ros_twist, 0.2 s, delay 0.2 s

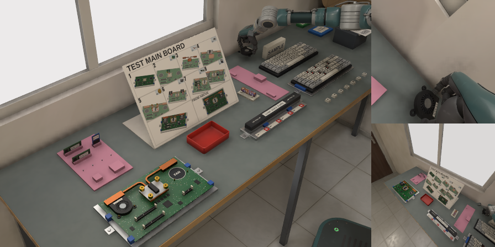R 708 -407 846, -5 -20 -98, 96 -28 1, 33, tips 15 13 124, 15 79 125, 6 44 64, -10 41 57, -22 41 52. Base. Camera 167 1254 1802, 36 -69 -63, -89 -46 0

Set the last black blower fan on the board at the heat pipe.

twist: {linear: {x: 0.000, y: -0.001, z: 0.062}, angular: {x: 0.00, y: 0.00, z: 0.00}}
gripper: {position: 0.018}
thumb: {thumb_x: 0.000, thumb_y: 0.000, thumb_z: 0.000}
index: {index_x: 0.000, index_y: 0.000, index_z: 0.000}
middle: {middle_x: 0.000, middle_y: 0.004, middle_z: -0.005}
ring: {ring_x: 0.002, ring_y: 0.008, ring_z: -0.005}
little: {little_x: 0.000, little_y: 0.000, little_z: 0.000}
cmd_vel: {linear: {x: 0.000, y: 0.000}, angular: {z: 0.00}}
